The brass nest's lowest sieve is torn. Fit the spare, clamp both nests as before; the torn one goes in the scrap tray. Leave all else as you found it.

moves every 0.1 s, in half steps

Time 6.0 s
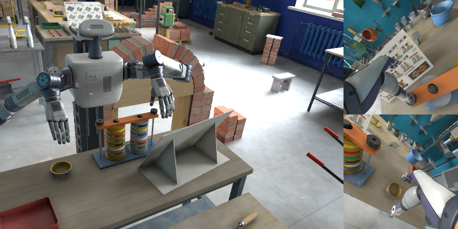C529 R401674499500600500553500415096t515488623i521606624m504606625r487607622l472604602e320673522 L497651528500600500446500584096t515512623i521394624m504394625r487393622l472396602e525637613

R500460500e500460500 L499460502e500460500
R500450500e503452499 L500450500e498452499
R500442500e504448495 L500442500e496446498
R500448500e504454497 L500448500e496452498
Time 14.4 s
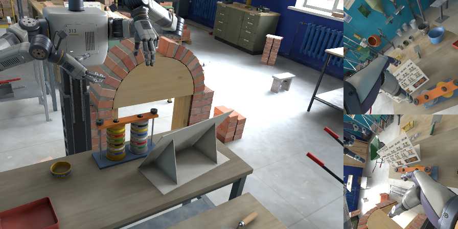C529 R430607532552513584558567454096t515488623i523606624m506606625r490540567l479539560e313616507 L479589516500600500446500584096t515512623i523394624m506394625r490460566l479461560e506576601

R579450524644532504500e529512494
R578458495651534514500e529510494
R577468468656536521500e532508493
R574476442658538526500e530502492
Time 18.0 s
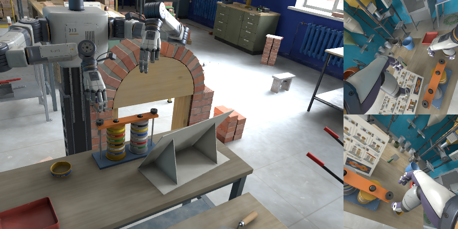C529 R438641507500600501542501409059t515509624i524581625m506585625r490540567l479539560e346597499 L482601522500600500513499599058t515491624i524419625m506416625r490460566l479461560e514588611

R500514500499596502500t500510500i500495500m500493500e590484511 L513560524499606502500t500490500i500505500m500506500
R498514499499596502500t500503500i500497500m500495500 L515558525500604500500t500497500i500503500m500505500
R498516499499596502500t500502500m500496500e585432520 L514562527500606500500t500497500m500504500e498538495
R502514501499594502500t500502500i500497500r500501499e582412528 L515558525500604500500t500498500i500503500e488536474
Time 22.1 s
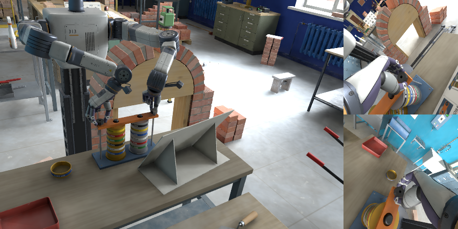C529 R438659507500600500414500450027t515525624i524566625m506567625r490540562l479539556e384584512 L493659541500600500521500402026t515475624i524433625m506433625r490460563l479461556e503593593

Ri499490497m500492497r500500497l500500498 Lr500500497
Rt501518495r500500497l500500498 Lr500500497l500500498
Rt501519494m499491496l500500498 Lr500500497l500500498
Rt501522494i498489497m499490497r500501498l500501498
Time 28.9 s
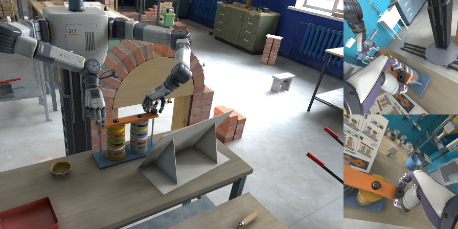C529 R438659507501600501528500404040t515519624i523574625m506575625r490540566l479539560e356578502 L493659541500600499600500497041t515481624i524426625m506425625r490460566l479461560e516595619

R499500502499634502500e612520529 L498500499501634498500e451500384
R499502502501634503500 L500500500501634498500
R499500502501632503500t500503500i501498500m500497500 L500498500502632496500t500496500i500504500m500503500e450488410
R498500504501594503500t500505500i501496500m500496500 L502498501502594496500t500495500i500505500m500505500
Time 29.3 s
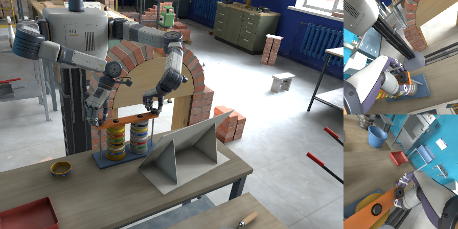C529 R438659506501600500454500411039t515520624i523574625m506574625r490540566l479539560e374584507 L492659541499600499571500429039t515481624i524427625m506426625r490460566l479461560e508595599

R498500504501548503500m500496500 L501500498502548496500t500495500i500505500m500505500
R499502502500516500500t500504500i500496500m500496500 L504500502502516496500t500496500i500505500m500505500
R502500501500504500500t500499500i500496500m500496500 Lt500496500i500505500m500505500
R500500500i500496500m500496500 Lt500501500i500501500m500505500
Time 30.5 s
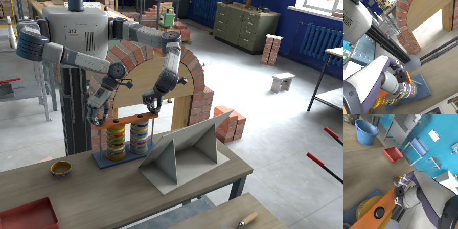C529 R438660507500600500441500419026t515525624i524566625m507567625r490540562l479539556e377586508 L493659541500600500559500419026t515474624i524433625m506433625r491460561l479461555e506594596

R500500500500378500500t501517496i499491498r500500497l500500498 L500500500498378499500r500500497l500500498
R500500500500366500500m500491497l500500498e407462472 L500500500498366499500i498509498l500499498e553500598
R500500500500366500500t501517495m500492497r500501497l500501498 L500500500499364502500t502483496r499499498l500499498
R498500499500366500500i499492498l500501498e387478478 L500500500499364502500m500508497e543490620
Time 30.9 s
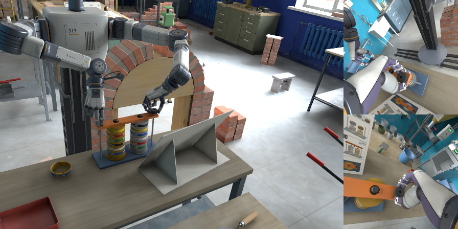C529 R438659507500600500519500402026t515525624i524566625m506566625r491540559l479540553e361579503 L493659542501600500599499488026t514474624i524434625m506433625r490460558l479460552e514595613

R498500499500368500500 L500500500499366502500t503483496l500499499
R500500500500372500500t500516496r499501499l500501499e402484491 L500500500498370499500r500498499e526474609
R500500500501390498500 L500500500497390501500
R498500499501416498500e459478503 L500500500497418501500
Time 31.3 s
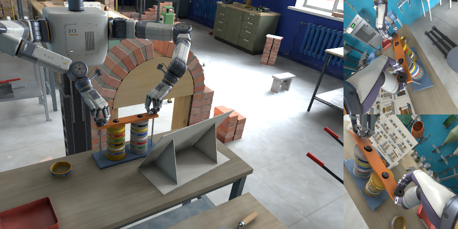C529 R438659507499600500589500454026t515525624i524566625m506567625r490541557l478541551e343576501 L493659541500600501571499570026t514475624i524434625m506433625r490458556l478459551e519591633

R498500499501436498500r500501499l500501499e488466507 L500500500497438501500e499466535
R500502500502444501500 L500500500498444499500
R498500499502448501500 L500500500498444499500
R501500498500450500500e498504499 L500500500500446500500
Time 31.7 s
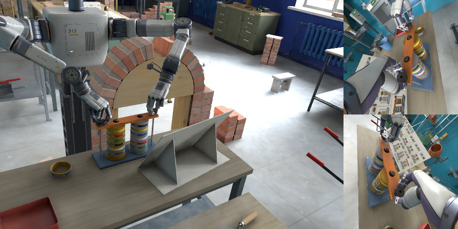C529 R437659507500600500599500490026t515525624i524566625m506567625r490542556l478542551e342570502 L493659541500600500541500591026t514475624i524434625m507433625r490458556l478459551e520585638

R501500498500450500500e477550487 L500500500500448500500
R501500498500448500500e467584480 L498500499500448500500e497484505
R499500497502446501500 L498500499500448500500
R499500497501446498500 L500500500500448500500
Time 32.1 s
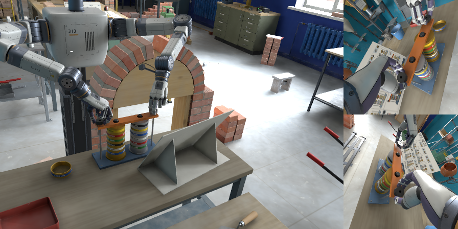C529 R438659507500600500598500518027t515525624i524566625m506566625r490542556l478542551e338582500 L493659541500600500513500599026t514475624i524434625m506433625r490458556l478459551e519581639

R500500500500438500500 L500500500500438500500
R500500500500426500500 L500500500500424500500
R500500500500416500500e544550496 L500500500500414500500
R501500498500400500500 L500500500500400500500
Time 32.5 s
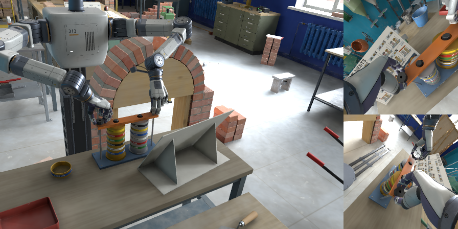C529 R437659507500600500576500565027t515525624i524566625m506566625r490542556l478542551e341593499 L493659542500600500461500592026t514475624i524434626m506433625r490458556l478459551e519583636

R501500498500384500500e598530509 L500500500500384500500e486504412
R501500498500370500500 L501500498500370500500
R500500500500364500500e630510528 L501500498500364500500e467504378
R500500500500364500500 L501500498503362499500
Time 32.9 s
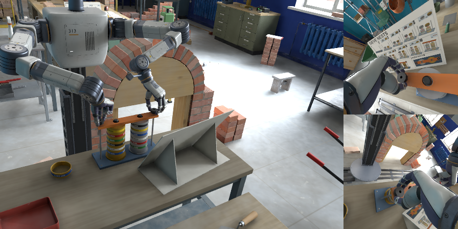C529 R437659507501600501502499600027t515525624i524566625m506566625r490542556l478542551e361598502 L493659541499600499406500533026t514475624i524434626m506433625r490458556l478459551e516585618

R500500500497366501500t500515496m500493498r500501500e621494544 L500500500503364499500t503484496i499508498m499507498r500499499e456516393
R502500501497396501500t500507498i500496499m500496499 L498500499503396499500t502492498i500503499m500503499
R502500501497442501500t500499500i500501500m500501500r500499500 L498500499503444499500t501500500i500499500m500499500r500501500
R500500500497484501500t500498500i500503500m500503500r500499500 L499500502502484501500t501502500i500497500m500498500r500501500
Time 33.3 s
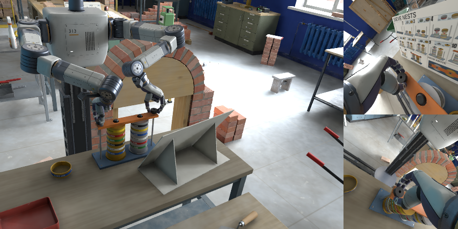C529 R438659507501600501449499586028t516523624i524567625m506566625r490543556l478542551e378598508 L493659541500600500403500478028t513476624i524434625m506432625r490457556l478459551e509588603

Rt499496500i500504500m500505500 Lt501504500i500495500m500496500
R501500498499504502500t499495500i500506500m500506500r500499502l500499502 L499500502500504500500t501506500i500492500m500494500r500501502l500501501
R501500498499504502500m500505500r500499503l500499503 L498500499500504500500t501504500i500494500r500501506l500501503
R501502498499534502500t499499500r500499507l501498506 L500500500500534500500m500498500r500501506l500501503
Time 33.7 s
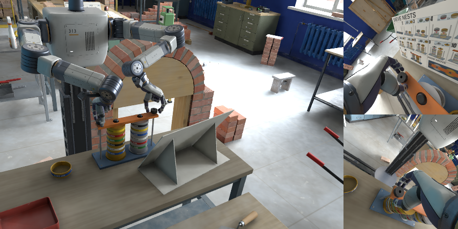C529 R438659507500600500450500587040t515518624i524573625m506573625r490541559l478541553e378598508 L493659541500600500402500479040t514481624i524425626m506426625r490459560l478460553e509588603

R500502500498578499500r500499506l500499504e440500472 L501502498502578501500r500501503l501501506
R498500499500616500500t500501500l500500502 L502500501500616500500r500500502l501501504
R497498501500630500500r500500502l500500502e377494460 L497498501500630500500r500500502l500500503e539480605
R497498501501634498500r500500502 L496498503500632500500i500501500l500500502
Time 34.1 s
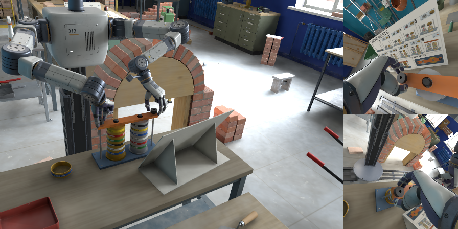C529 R438660507499600499520501598040t515519624i524574625m506574625r490540564l478540557e363598502 L493659541500600501413500549041t515481624i524425626m506426625r490460563l478461558e515585616

R500498500501634498500e370480476 L499498502500634500500t500499500r500500502e530490620
R500498500501624498500r500500502l500500501 L501500503497624501500r500500502
R500498500501608498500 L502500501497608501500e510484578
R500498500501596498500l501500501e438450500 L502500501499594502500
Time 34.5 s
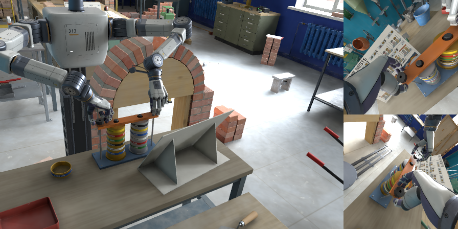C529 R437659507499600500578501562040t515519624i524574625m506574625r490540566l478540558e343593499 L492659542500600501465499594040t515481624i524426626m506426625r490460565l479461559e519583635

R500498500500582496500l501499501 L503498499499582502500
R500498500499570497500e486426507 L501498498497570501500
R499502502501560498500e506418512 L503500499497560501500
R502500501500558500500e517418515 L503498499499556502500e503516504
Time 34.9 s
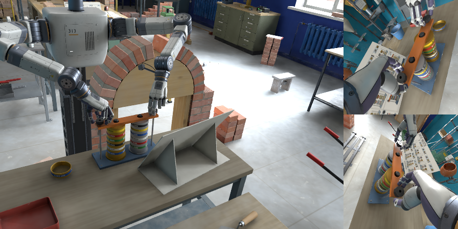C529 R437659507500600500598500518040t515519624i524574625m506574625r490540566l479539559e338581500 L492659542500600500513500599039t515481624i524426626m506426625r490460565l479461559e519580638

R501500503500556500500e515442511 L504498500500556500500
R500498500500558500500 L503500499500560500500
R500500500502560501500 L501500498498562499500
R499500497500562500500 L496500498499562502500
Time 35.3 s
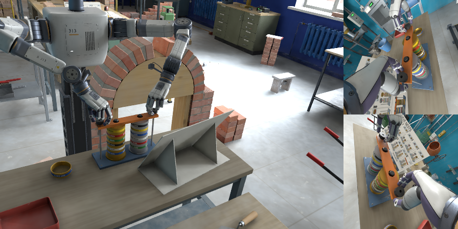C529 R437659507499600500597501476040t515519624i524574625m506574625r490540566l479539559e341572502 L493659541500600500553500585039t515481624i524426626m506426625r490460565l479461559e520585638

R501500498500562500500 L498500499500560500500
R501500498500574500500 L500502500500574500500
R502500501500596500500e547520498 L503502499500596500500
R502500501500618500500 L500502500500618500500e484526408
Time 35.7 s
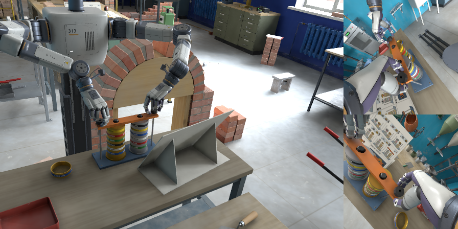C529 R437659507499600501578501437040t515519624i524574625m506574625r490540566l479539559e345577501 L493659542500600500584500555039t515481624i524426626m506426625r490460565l479461559e519592631

R504500500498628499500 L501500498500628500500
R503500499500634500500e613518518 L501500498500632500500e461508380
R500500500499634502500 L499500497501634498500
R499500502501634503500e608530529 L498500499501634498500e450496390
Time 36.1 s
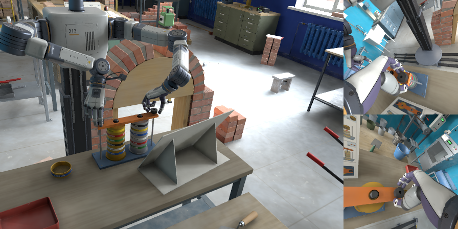C529 R438659507501600500504500400040t515519624i524574625m506574625r490540566l479539559e364580503 L493659541499600499597500474039t515481624i524426626m506426625r490460565l479461559e513595610

R499502502501632503500 L500500500502634496500
R499500502501612503500t500505500i500495500m500495500e571530527 L502500501502612496500t500495500i500506500m500505500
R498502504501570503500 L502500501502570496500e475494459
Rt500505500i500495500 Lt500495500i500506500m500505500
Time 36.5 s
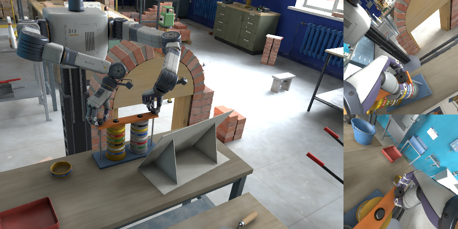C529 R437659507500600500437500422032t515523624i524569625m506570625r490540566l479539559e377586508 L493659541499600500555500416031t515476624i524431626m506430625r490460565l479461559e506594597

R501498503500506500500t500499500i500495500m500495500 L500498500501508498500t500496500i500506500m500505500
R499500502500502500500i500495500 Lt500496500i500501500m500505500
R500500500i499500500m500495500 Lt500497499i499502499m500501499
Rt500506499i499498499m500499499r500500499 Lt501490497i499505498m500503498r500500499l500500499
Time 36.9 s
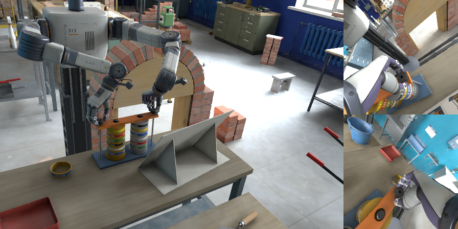C529 R437659507500600500436500424030t515522624i524567625m506566626r490540566l479539559e378586508 L492659541500600500553500415028t515476624i524432626m506432625r490460565l479461559e505594596

Rt501513497i499495498m500496498r500500497l500501498 Lt501484495i499509497m500506497r500500497l501500497
Rt501516496i499493498m500495497l501500497 Lt501483496i499510498m500507498
Rt501513497m500494497r500500497l501500497 Lm500507498r500500497l501499497
Rt501510498m500494498r500500497l501500498 Lr500500497l500500498
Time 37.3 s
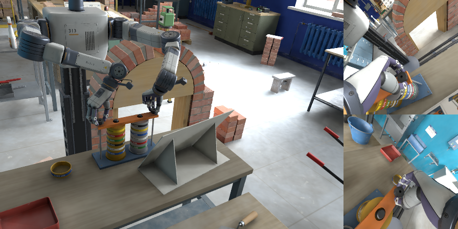C529 R438659507500600500436500423027t515525624i524567625m506567624r491540563l479539556e378586508 L492659541500600500553500415026t515474624i524433626m506433625r490460562l479460556e505594596

R500500500500478500500r500500497l500500498 L502500501500478500500l500500498
R500500500500432500500m500495499r500500497l500500498 L502500501500432500500r500500497l500500498e523504535
R500500500500390500500r500500497l500500498 L502500501500390500500
R500500500500370500500e412464472 L500500500500368500500r500499497l500499498e550502590
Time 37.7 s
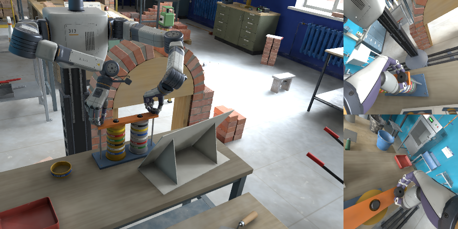C529 R437659507500600500478500403027t515525624i523567625m506566625r491540559l479539554e372583506 L493659541500600500586500449026t514474624i524433626m507433625r491460559l479460553e509594601

R500500500500366500500t501512497m500494498r499501498l500501498 L500500500500364500500
R500500500500364500500t501514497i499492498r499501498e386472475 L500500500500364500500e547490620
R500500500500366500500t501516496m500493497 L500500500497366501500t504484496r499499499l500499499
R500500500501368498500i499491498r500501499l500501499e395486488 L500500500497368501500e528478619
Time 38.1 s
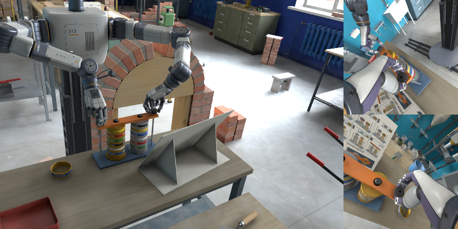C529 R438659507499600500561501420026t515525624i523567625m506566625r490540557l479540552e353578501 L493659541501600501594499533026t514474624i525434626m507433625r490459557l478459552e517593621

R500500500501380498500 L500500500497380501500
R500500500501404498500r500501499l500501499e448478502 L500500500497404501500r500499499
R500500500501430498500e481466508 L498500499497428501500e507472545
R500500500500442500500 L498500499497440501500e500462524
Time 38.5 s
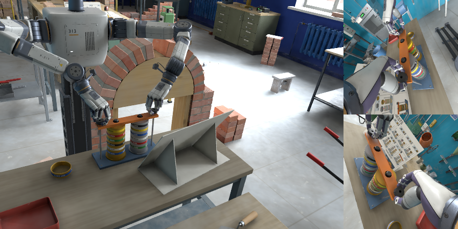C529 R438659507500600500595500469026t515525624i523567625m506566625r490541557l478542551e342574501 L493659541500600500559500581026t514474624i524434626m507433625r490458556l478458551e520589636

R500500500502446501500r500502499 L500500500500444500500
R500500500500446500500t501513497i499492498m500493498e497498501 L499500502500446500500
R500500500501446498500t501509498i500493498m500495498e480540491 L497500501500446500500
R500500500501446498500t501510498 L497500501500446500500e497482505
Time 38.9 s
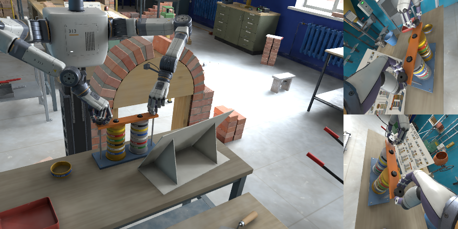C529 R438659507500600500600500499027t515525624i524567625m506566625r490543556l478542551e341573502 L493659541500600500531500595026t514474624i524434626m507433625r490458556l478458551e519582638

R498500499500446500500i499494499m500495499 L498500499500446500500
R500500500500446500500 L498500499500448500500
R500500500500440500500 L497500501500440500500
R498500499500428500500 L498500499500428500500
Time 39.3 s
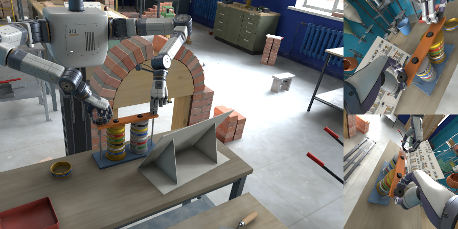C529 R438659507500600500594500534027t515524624i523567625m506566625r490543556l478542551e338586499 L493659542500600500497500600026t514474624i524434626m506433625r490458556l478458551e519581638

R498500499500416500500e539556496 L498500499500416500500
R498500499500404500500t500511498i499493498 L500500500500402500500t505484495i498509497r500499500
R498500499500388500500t500510498e590534507 L501500498500386500500e488504417
R498502499500372500500 L499500497500372500500
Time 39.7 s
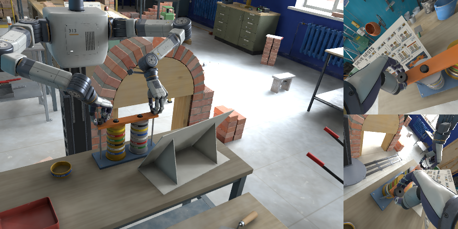C529 R438659507500600500549500587027t515525624i523567625m506566625r490543556l478542551e349595499 L493659542499600499432500573026t515474624i524434625m506433625r490457556l478458551e518583630

R498500499500366500500e631512527 L499500497503366499500e466500376
R500500500500364500500t500511498 L499500497503362499500
R498500499497364501500t500513497i500492498m500494498e622492542 L499500497503364499500
R498500499499388502500t500507499i500496499m500497499 L498498499503386499500t503490498i499504499m500503499
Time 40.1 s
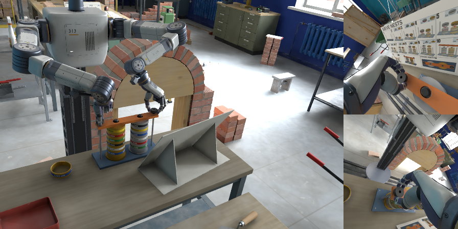C529 R438659507501600501475500597027t515525624i524566625m506566625r490543556l478542551e371597505 L493659541500600499400500506026t514475624i524434625m506433625r490457556l478458551e512585609

R501500498499436502500t500501500i499500500m500499500 Lt501499500i500501500m500501500
R501500498499482502500t500498500i499502500m500502500 L498500499502480501500t501502500i500498500m500498500
Rt500496500i500504500m500504500 Lt501504500i500496500m500496500
Rt500494500i500506500m500508500r500499502l500499501 Lt501505500i500492500m500494500r500501502l500501501
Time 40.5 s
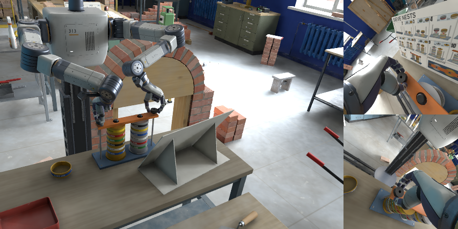C529 R438659507500600501450500587031t516522624i523569625m506568625r490543556l478542551e378597508 L493659541500600499402500479031t514477624i524432625m506431625r490457556l478458551e509587603

Rt500496500m500507500r500498504l500499504 Lt501504500i500493500m500494500r500502503
Rt499499500i500503500m500504500r500497505l500499503 Li500496500m500497500r500503504l501502505
Rr500499506l501499505 Lr500501506l500500504
Rl500500503 Lr500501505l500501503
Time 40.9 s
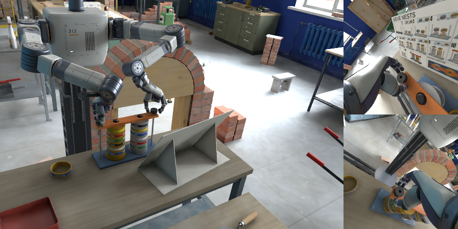C529 R438659507500600500450500587040t515519624i523574625m507575625r490540562l478540556e378597508 L493659541500600500402500479040t515481624i524425625m506425625r490460562l478460556e509587603

Rr500500504l500500503 Lr500500504l500500502
L499500502
Rr500500502 Lr500500502l501500502
Rl501500501
hold
Ll500500501
R498500499500506500500l500499501 L500498500500506500500
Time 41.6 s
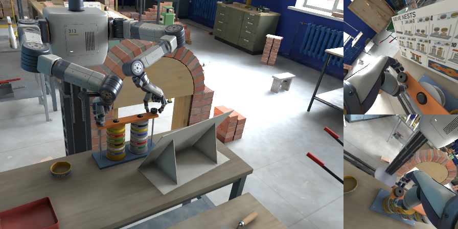C529 R438659507500600500450500587040t515519624i523574625m507575625r490541566l479540559e378597508 L493659542500600500402500479041t515481624i524425625m506426625r490460566l479461559e510587603

R498502499500544500500 L500500500500544500500e513484528
R500502500500590500500e426502469 L502500501500590500500
R498500499500622500500 L500500500500622500500
R497496501500632500500e375494461 L497498501500632500500e539486609
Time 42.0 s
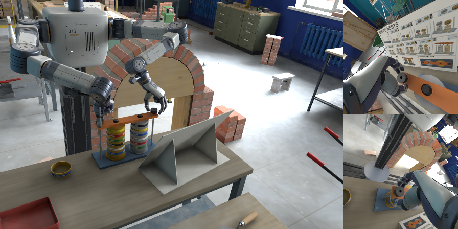C529 R438659507500600500484500599040t515519624i523574625m507575625r490541566l479539559e367597504 L493659541500600500401500515041t515481624i524425625m506426625r490460566l479461559e514584613

R497498501501634498500 L498498504498634499500
R500498500501634498500e375476479 L499498502498632499500e527494617
R500498500502620496500 L501500503498620499500
R502496501502604496500e422454496 L500500500497604501500e505478564
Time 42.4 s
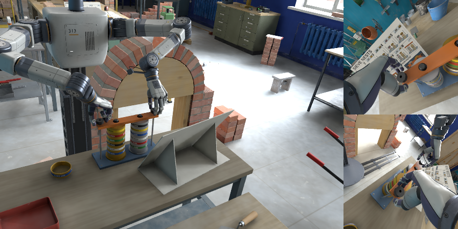C529 R437659507499600499564501577040t515519624i523574625m507575625r490541566l479539559e345593499 L492659542500600501446499584041t515481624i524425625m506426625r490460566l479461559e519583633

R500498500501592498500 L502500501499592502500
R500500500501578498500 L502498496499576502500
R500500500501562498500e492434507 L504498497499562502500
R501500503501554498500 L504498497499552502500
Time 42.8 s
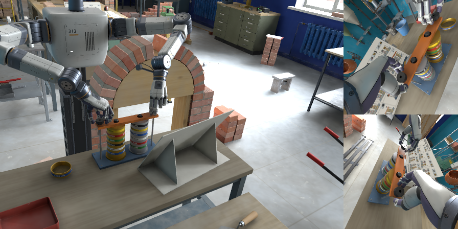C529 R437659507500600500597500526040t515519624i523574625m507575625r490541566l479539559e338583500 L492659542500600501505499600041t515481624i524425625m506426625r490460566l479461559e519579638

R502498501500550500500e527410517 L503500499497550501500e504514506
R499500502500550500500e533418520 L503500499498550499500e506534507
R500500500500550500500e522448515 L502502501500552500500
R499502502500554500500e500500500 L500500500500554500500
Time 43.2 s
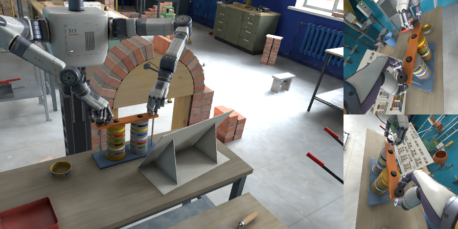C529 R437659507500600500600500493040t515519624i523574625m507575625r490541566l479539559e343569503 L493659542500600500537500593041t515481624i524425625m506426625r490460566l479461559e519583638

R500500500500556500500 L498500499500556500500
R499500497500558500500 L498498499500556500500
R502498496500558500500 L498500499500558500500
R503500499500576500500 L502500501500576500500
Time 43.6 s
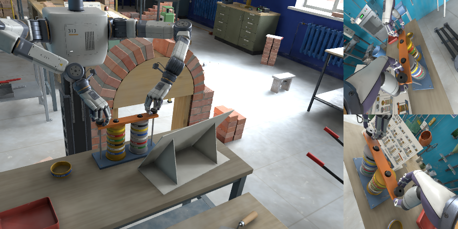C529 R437659507500600500593501463040t515519624i523574625m507575625r490541566l479539559e342574501 L492659542500600500564500577041t515481624i524425625m506426625r490460566l479461559e520589635

R504500502500602500500 L502502501500602500500e489528424
R502500501500622500500 L501502498500622500500
R501500498500630500500e606512515 L499502497500630500500e469514384
R501502498500634500500 L499500497500634500500
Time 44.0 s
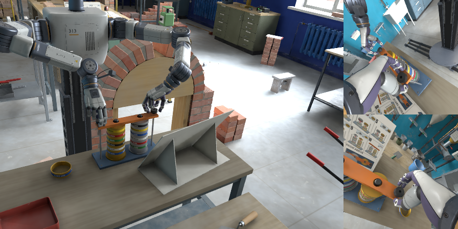C529 R438659507500600501550501413040t515519624i523574625m507575625r490541566l479539559e355578502 L493659542500600499598500521041t515481624i524425625m506426625r490460566l479461559e517594619

R500500500499634502500e615520528 L501500498501634498500e452502382
R499500502499634502500 L500500500501634498500
R499500502501632503500t500503500i500497500m500497500e594536531 L502500501502632496500t500499500i500502500m500502500e450490408
R498502504501600503500t500505500i500495500m500495500 L500500500504600497500t500496500i500505500m500505500
